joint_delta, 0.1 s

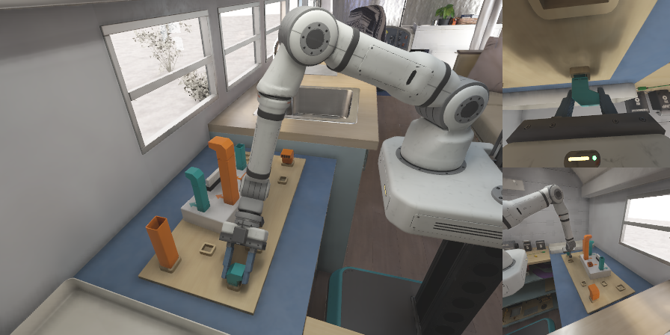R joints -25 59 107 -74 -45 17, 505 380 57, 3 77 -64, -100 3 0, 42. Torso joints 610. Camera 315 735 628, 28 -79 -55, -95 -30 -6

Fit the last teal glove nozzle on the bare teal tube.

R500489506495501507494
